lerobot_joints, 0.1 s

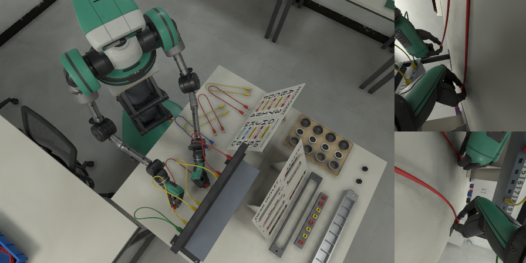R joints 37 12 -26 76 -4 -39 -37, 707 -176 48, 62 -52 -59, 65 76 1, 2, tips 15 34 124, 16 57 126, 7 45 63, -10 43 56, -22 41 51. L joints 45 4 -37 59 27 -26 -69, 707 8 12, 79 18 -58, -22 97 0, 1, tips 15 -34 124, 16 -58 126, 7 -43 72, -10 -41 64, -21 -39 58. Torso joints 228. Base. Camera 854 -144 1310, -30 20 -93, 57 82 0
{"right_j1.pos": 37.2, "right_j2.pos": 12.0, "right_j3.pos": -25.7, "right_j4.pos": 75.7, "right_j5.pos": -3.8, "right_j6.pos": -39.3, "right_j7.pos": -36.7, "right_grip.pos": 2, "right_thumb_x.pos": 15.1, "right_thumb_y.pos": 34.2, "right_thumb_z.pos": 124.2, "right_index_x.pos": 15.9, "right_index_y.pos": 57.2, "right_index_z.pos": 125.6, "right_middle_x.pos": 6.8, "right_middle_y.pos": 44.8, "right_middle_z.pos": 62.8, "right_ring_x.pos": -9.8, "right_ring_y.pos": 42.6, "right_ring_z.pos": 56.1, "right_little_x.pos": -21.6, "right_little_y.pos": 41.4, "right_little_z.pos": 51.0, "left_j1.pos": 45.1, "left_j2.pos": 4.0, "left_j3.pos": -37.2, "left_j4.pos": 59.0, "left_j5.pos": 26.6, "left_j6.pos": -25.9, "left_j7.pos": -69.4, "left_grip.pos": 2, "left_thumb_x.pos": 15.0, "left_thumb_y.pos": -34.3, "left_thumb_z.pos": 123.7, "left_index_x.pos": 15.7, "left_index_y.pos": -58.2, "left_index_z.pos": 125.7, "left_middle_x.pos": 6.7, "left_middle_y.pos": -43.4, "left_middle_z.pos": 72.2, "left_ring_x.pos": -10.1, "left_ring_y.pos": -40.6, "left_ring_z.pos": 64.3, "left_little_x.pos": -21.2, "left_little_y.pos": -39.5, "left_little_z.pos": 58.2, "t1.pos": 227.8, "forward.pos": 0.0, "left.pos": 0.0, "turn_left.pos": 0.0}

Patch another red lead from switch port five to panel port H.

{"right_j1.pos": 37.3, "right_j2.pos": 12.0, "right_j3.pos": -25.7, "right_j4.pos": 75.6, "right_j5.pos": -3.8, "right_j6.pos": -39.4, "right_j7.pos": -36.7, "right_grip.pos": 1, "right_thumb_x.pos": 17.1, "right_thumb_y.pos": 52.6, "right_thumb_z.pos": 117.7, "right_index_x.pos": 18.8, "right_index_y.pos": 39.0, "right_index_z.pos": 117.9, "right_middle_x.pos": 6.7, "right_middle_y.pos": 44.8, "right_middle_z.pos": 62.8, "right_ring_x.pos": -10.0, "right_ring_y.pos": 42.8, "right_ring_z.pos": 56.0, "right_little_x.pos": -21.2, "right_little_y.pos": 41.4, "right_little_z.pos": 50.9, "left_j1.pos": 45.3, "left_j2.pos": 4.0, "left_j3.pos": -37.2, "left_j4.pos": 58.9, "left_j5.pos": 26.6, "left_j6.pos": -26.3, "left_j7.pos": -69.4, "left_grip.pos": 0, "left_thumb_x.pos": 16.8, "left_thumb_y.pos": -51.6, "left_thumb_z.pos": 117.3, "left_index_x.pos": 18.6, "left_index_y.pos": -38.6, "left_index_z.pos": 118.0, "left_middle_x.pos": 6.7, "left_middle_y.pos": -43.3, "left_middle_z.pos": 69.2, "left_ring_x.pos": -10.1, "left_ring_y.pos": -40.6, "left_ring_z.pos": 61.3, "left_little_x.pos": -20.6, "left_little_y.pos": -39.9, "left_little_z.pos": 56.3, "t1.pos": 227.7, "forward.pos": 0.0, "left.pos": 0.1, "turn_left.pos": 0.0}
